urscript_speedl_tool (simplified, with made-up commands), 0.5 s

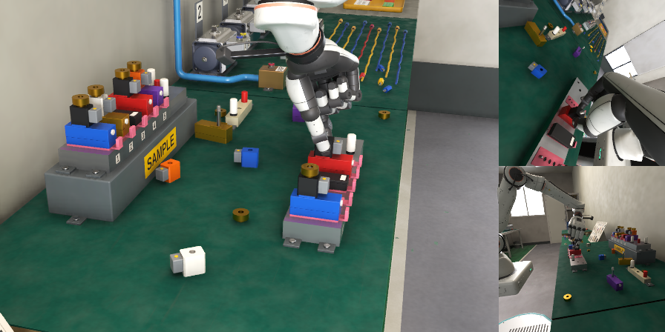R 137 420 1041, 28 96 -4, 23 -3 97, 10, tips 22 45 177, 22 89 179, 10 64 89, -15 61 79, -31 60 72. Base. Camera 517, 1 41 91, 100 -2 0

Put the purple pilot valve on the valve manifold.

speedl(in_tool([-0.016, 0.000, -0.049, 0.00, 0.00, 0.00]), a=5)
rq_move(227)
set_thumb([-0.001, -0.007, 0.000])
set_index([0.000, 0.005, 0.000])
set_middle([-0.002, -0.005, 0.024])
set_ring([0.002, -0.009, 0.015])
set_little([-0.001, -0.007, 0.017])
set_base([0.000, 0.000, 0.000])
